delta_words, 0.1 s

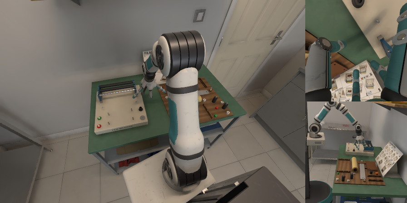R -30 669 651, -6 97 23, -23 -23 94, 77, tips 0 -47 147, 113 -37 129, 27 38 147, -27 38 147, -113 -37 129. Base. Camera 819, 0 77 64, 100 0 0

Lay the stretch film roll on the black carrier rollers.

R right 55 down 1 near 2 tipnear 2 tipright 1 open 1t500501500i500501500m500500500r500500500l500500500 B500500500
